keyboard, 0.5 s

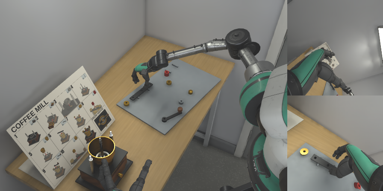R -11 1019 1172, -2 100 1, -76 -2 64, 39, tips 15 20 125, 23 74 125, 6 74 125, -10 40 66, -21 39 60. L -44 699 479, 6 -17 98, 99 -11 -8, 96, tips 15 12 123, 21 -106 124, 4 -106 125, -13 -107 122, -28 -104 102. Base. Camera 1096, 0 69 73, 100 0 0

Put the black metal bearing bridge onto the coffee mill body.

R> a1 f4 x1
